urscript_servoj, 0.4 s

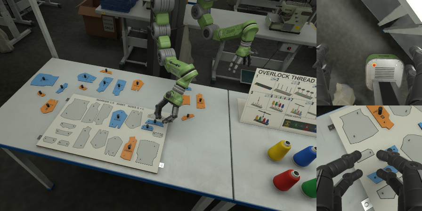R joints 16 4 41 72 111 106 -75, 562 -489 86, 22 -67 -71, -95 -31 -1, 24, tips 18 -20 147, 18 20 147, -18 20 147, -18 -20 147. L joints 0 -26 72 80 114 155 -156, 467 195 85, 18 0 -98, 0 -100 0, 126, tips 18 74 147, 18 -74 147, -18 -74 147, -18 74 147. Torso joints 691. Base. Camera 1004 -854 826, -53 40 -75, 55 84 6
servoj([0.2834, 0.0617, 0.7086, 1.2583, 1.9370, 1.8514, -1.3122]) # right
rq_move(207) # right
set_thumb([0.018, -0.020, 0.147]) # right
set_index([0.018, 0.020, 0.147]) # right
set_middle([-0.018, 0.020, 0.147]) # right
set_ring([-0.018, -0.020, 0.147]) # right
servoj([-0.0040, -0.4575, 1.2578, 1.3914, 1.9946, 2.7010, -2.7187]) # left
rq_move(0) # left
set_thumb([0.018, 0.074, 0.147]) # left
set_index([0.018, -0.074, 0.147]) # left
set_middle([-0.018, -0.074, 0.147]) # left
set_ring([-0.018, 0.074, 0.147]) # left
set_torso([0.691])
set_base([0.000, 0.000, 0.0000])

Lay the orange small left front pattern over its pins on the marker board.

servoj([0.0336, -0.0814, 0.8089, 1.3340, 1.7239, 2.1075, -1.3053]) # right
servoj([-0.0033, -0.4571, 1.2563, 1.3930, 1.9963, 2.7003, -2.7183]) # left
